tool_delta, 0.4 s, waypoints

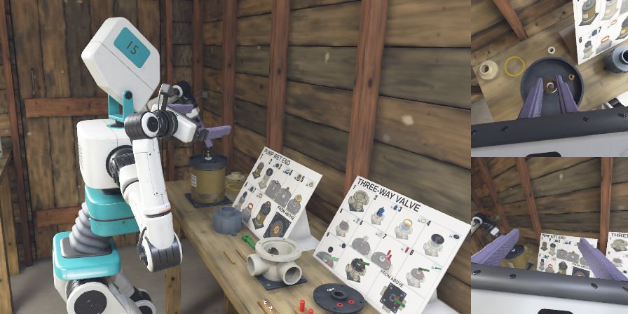R -74 194 1156, 52 7 85, 79 33 -51, 128. L -103 399 1758, 46 89 1, 3 0 -100, 27. Base. Camera 656, 1 25 97, 100 -2 0

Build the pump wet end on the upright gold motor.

R500500500 L498500503500500500490
